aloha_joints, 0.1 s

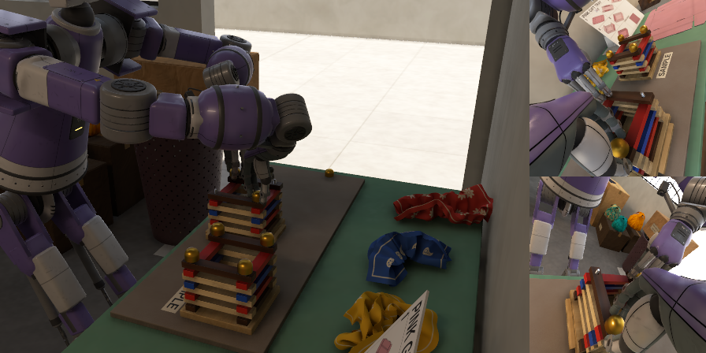R joints 106 15 -88 54 120 -91 -101, 517 -25 139, 0 0 -100, -75 66 0, 27, tips 15 26 124, 24 68 126, 7 68 125, -10 40 65. L joints 91 55 -81 132 51 -62 39, 413 78 137, -1 1 -100, -74 67 1, 28, tips 15 -25 125, 23 -68 126, 6 -69 126, -10 -40 66. Torso joints 445. Base. Camera 922 -1007 634, -34 85 -39, 93 37 1
[1.593, 0.952, -1.412, 2.301, 0.899, -1.082, 0.687, 0.29, 0.015, -0.025, 0.125, 0.023, -0.068, 0.126, 0.006, -0.069, 0.126, -0.010, -0.040, 0.066, 1.843, 0.254, -1.539, 0.940, 2.092, -1.592, -1.760, 0.28, 0.015, 0.026, 0.124, 0.024, 0.068, 0.126, 0.007, 0.068, 0.125, -0.010, 0.040, 0.065, 0.445, 0.000, 0.000, 0.000]

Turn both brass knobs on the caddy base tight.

[1.522, 0.824, -1.376, 2.377, 0.628, -1.475, 1.243, 0.29, 0.015, -0.025, 0.125, 0.023, -0.068, 0.126, 0.006, -0.067, 0.125, -0.010, -0.040, 0.065, 1.863, 0.033, -1.577, 0.630, 1.989, -1.877, -2.236, 0.29, 0.015, 0.025, 0.124, 0.024, 0.068, 0.125, 0.007, 0.068, 0.125, -0.010, 0.040, 0.066, 0.445, 0.000, 0.000, 0.000]
